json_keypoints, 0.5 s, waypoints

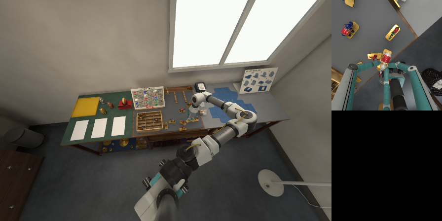R 237 -582 150, -7 14 -99, -93 36 11, 16, tips 0 -28 202, 9 3 201, -5 2 198. Base. Head -44 58. Camera 38 -61 1140, 38 -36 -85, -69 -72 0
{"arm": {"points": [245.4, -598.3, 268.4, 253.8, -588.2, 147.8, 220.7, -575.4, 151.9], "thumb": [0.0, -28.5, 202.4], "index": [8.8, 3.2, 200.7], "middle": [-4.5, 2.0, 198.2]}, "base": [0.0, 0.0, 0.000], "head": [-0.765, 1.013]}

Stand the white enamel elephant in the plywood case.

{"arm": {"points": [336.5, -507.7, 268.9, 335.1, -501.7, 148.6, 315.8, -509.3, 150.2], "thumb": [0.0, -22.0, 201.2], "index": [4.7, -5.1, 198.2], "middle": [-4.1, 1.2, 198.0]}, "base": [0.0, 0.1, 0.000], "head": [-0.763, 1.013]}
